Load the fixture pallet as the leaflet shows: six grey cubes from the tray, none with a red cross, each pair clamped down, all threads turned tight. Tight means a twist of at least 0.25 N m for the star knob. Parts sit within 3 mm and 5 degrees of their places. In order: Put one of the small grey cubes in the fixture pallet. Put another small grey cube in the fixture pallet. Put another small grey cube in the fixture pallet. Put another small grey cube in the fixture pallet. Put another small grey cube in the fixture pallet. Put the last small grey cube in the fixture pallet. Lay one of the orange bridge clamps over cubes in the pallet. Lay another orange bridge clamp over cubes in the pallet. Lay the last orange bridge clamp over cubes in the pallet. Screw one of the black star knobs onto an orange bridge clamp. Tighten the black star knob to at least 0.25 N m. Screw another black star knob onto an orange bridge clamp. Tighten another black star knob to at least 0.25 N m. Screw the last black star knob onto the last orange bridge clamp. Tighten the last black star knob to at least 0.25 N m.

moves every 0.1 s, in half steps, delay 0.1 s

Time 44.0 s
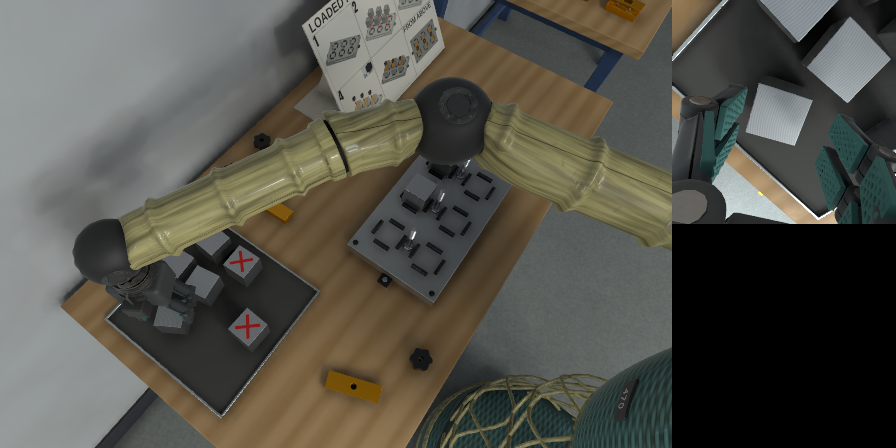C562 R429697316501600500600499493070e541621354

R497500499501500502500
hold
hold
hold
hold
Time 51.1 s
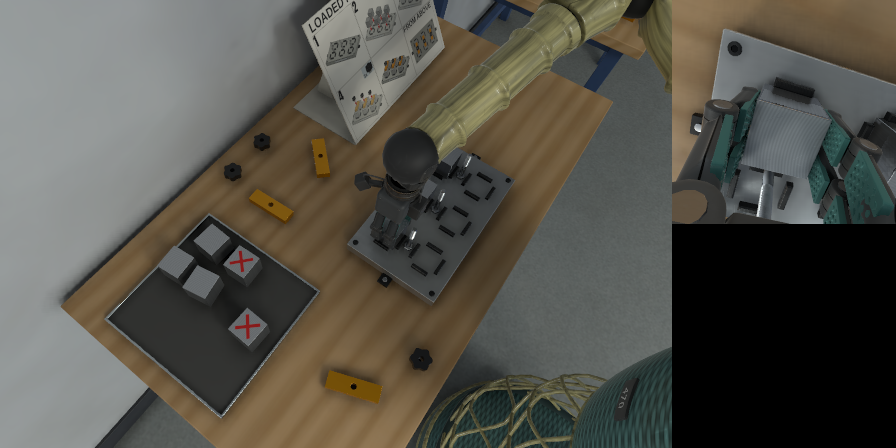C562 R533703360500600500560500580051e628615425

hold
R500502500500500500516
hold
hold
hold
R501490497
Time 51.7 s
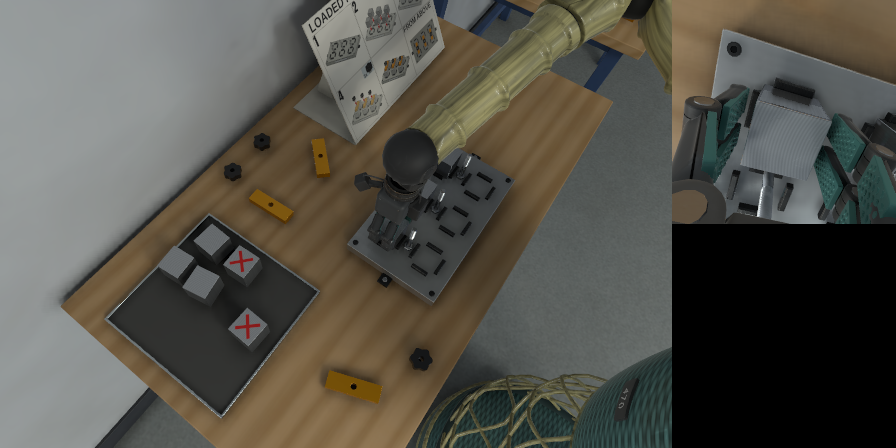C562 R532704360500600500560500580067e628615425

R501470497
R483454498
R453448497e469480489
R420462495500502500500e438488481
R394486493e410492471
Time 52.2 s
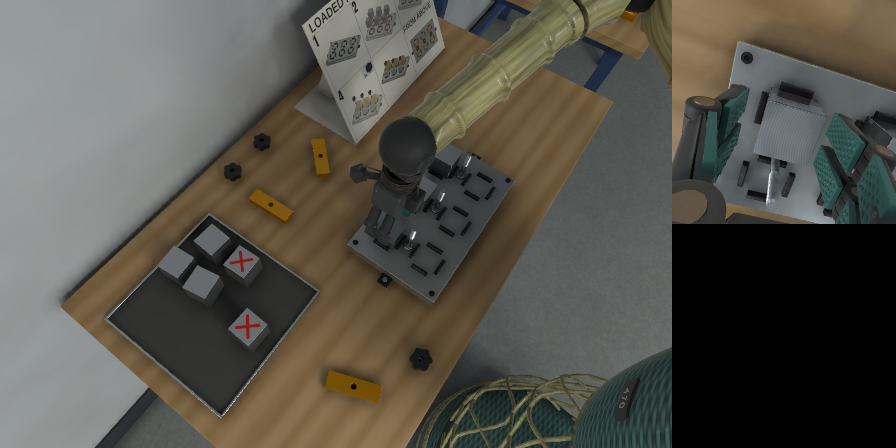C562 R526694359500600500560500580067e622610423

R380500491500502500497e397498464
R377504490e398508461
R380504491501502502500e403510458
R378504492502502504500e406514455
R378506492502502504500e408512449
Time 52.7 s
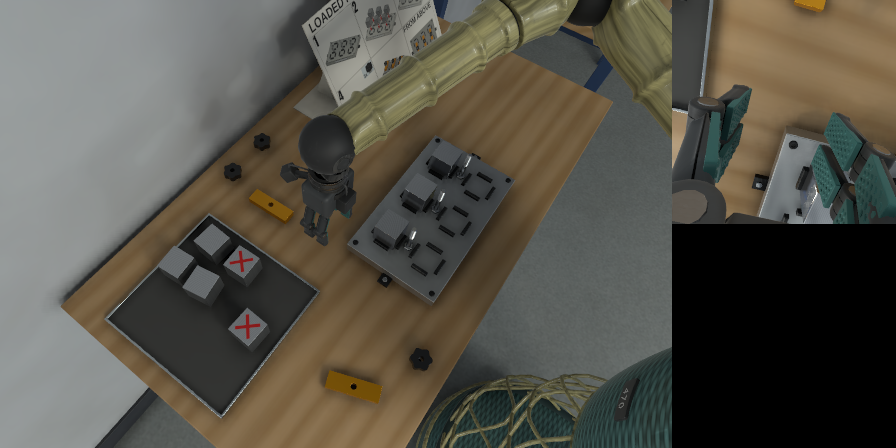C562 R494694357501600500562500579064e595612411

R378504492e410514446
R378504492501502502500e409518439
R378504492e411520434
R383506492502502504497e413522430
R390506493502502504500e422522430
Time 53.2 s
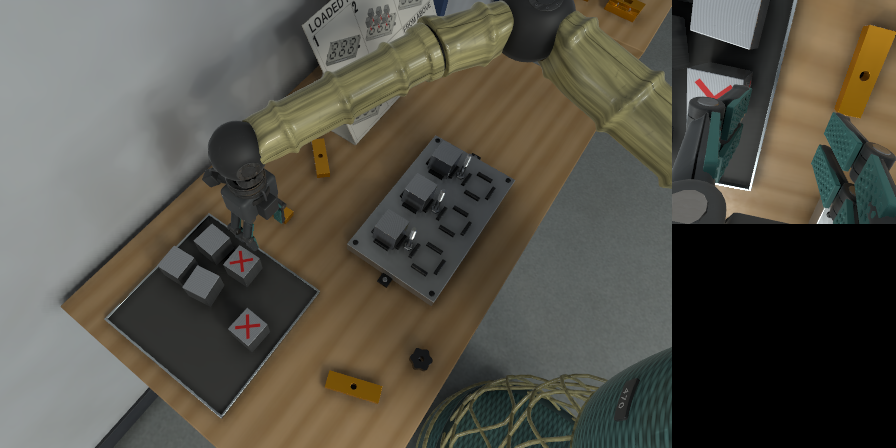C562 R462695355501600499563500578064e570617394

R411502495e436520439
R437500497
R463502499
R479500500502502504500
R488500499
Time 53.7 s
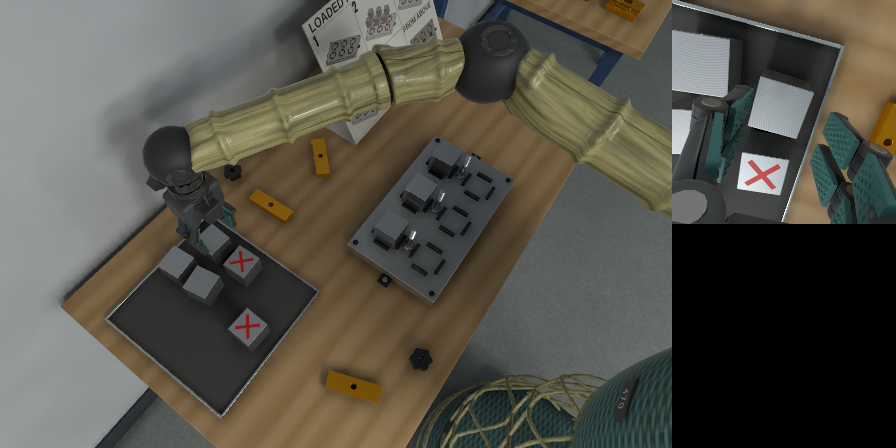C562 R444696354500600500564500577061e559620382

hold
hold
hold
hold
hold
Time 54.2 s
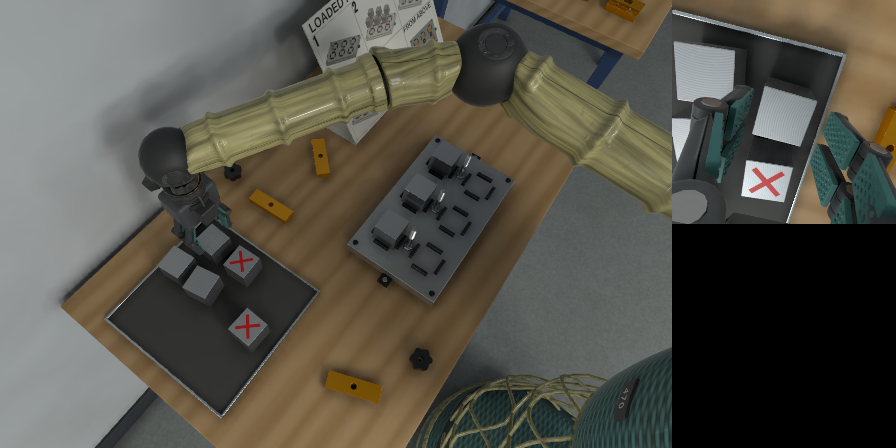C562 R443696354499600500564500577061e558620382

R502516499
R504534498499498498500
R502546499
R500548500e497528499
R501540497e497524499
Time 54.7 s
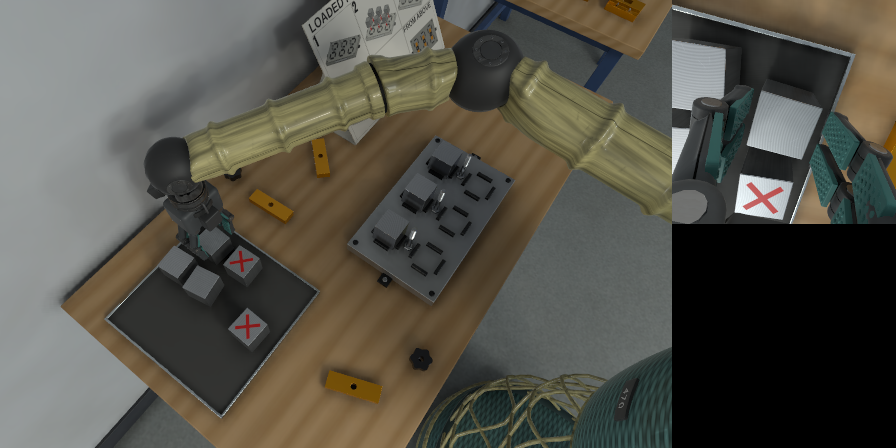C562 R443705353500600500563500577061e558625382

R502528499e497516499
R500512500e500506500
Re501508502
hold
R502502499500500500477
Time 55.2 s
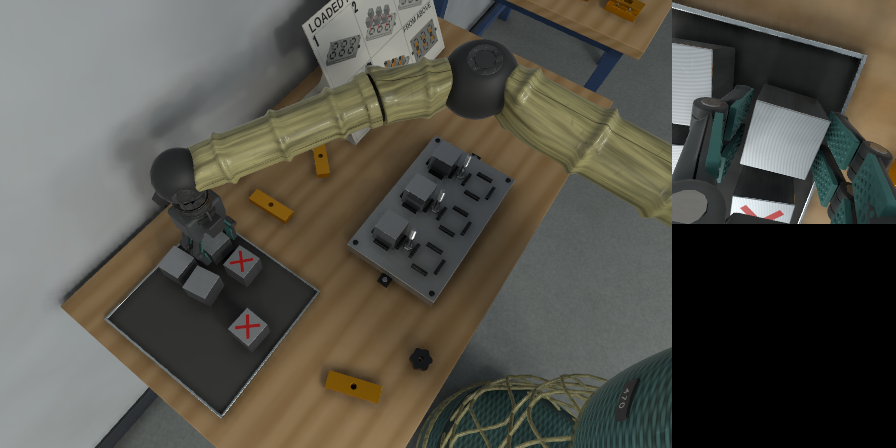C562 R443709353500600500563500577061e557627382

hold
hold
R500498500
hold
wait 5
R500476500
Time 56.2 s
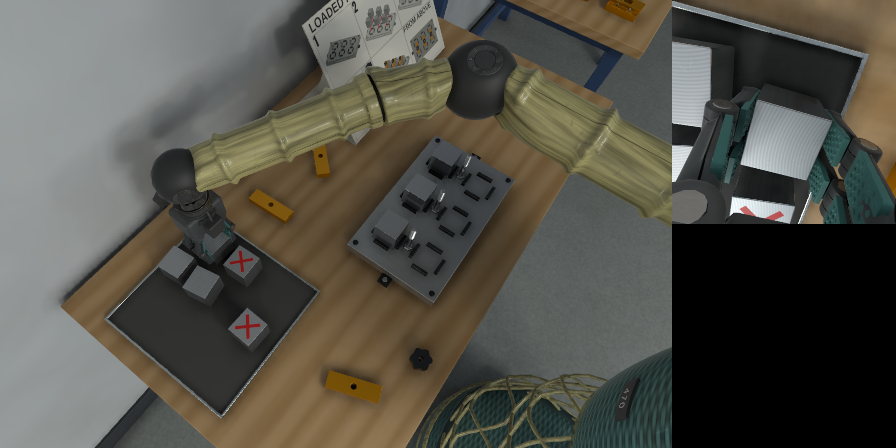C562 R443709353500600500563500577051e558627382

R504452503
R522424504
R546410510e541446539
R579424521e568450564
R607454527e589460579
